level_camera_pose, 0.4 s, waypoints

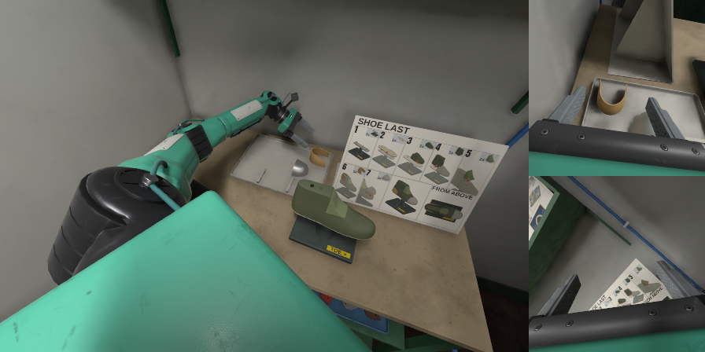R 571 310 118, 40 -7 91, 71 66 -26, 110. L 173 577 701, 79 52 -33, -39 1 -92, 87. Base. Head 47 49. Camera 690, 0 76 65, 100 0 0
R643577280540493591571566474110 L543644425579552467461501408087 B500500500 E500500

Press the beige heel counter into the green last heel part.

L558658420578553467461500408078
